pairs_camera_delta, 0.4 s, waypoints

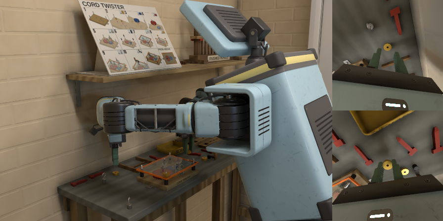R 102 183 1539, 1 98 21, 81 -13 57, 24. L -206 203 1362, 1 98 21, -24 -20 95, 36. Base. Camera 540, -1 -98 -21

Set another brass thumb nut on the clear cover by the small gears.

R: position x=-25 y=-46 z=-37 grip=-24 | L: position x=+0 y=+0 z=+0 | base forward=+0 left=+0 turn_left=+0.0
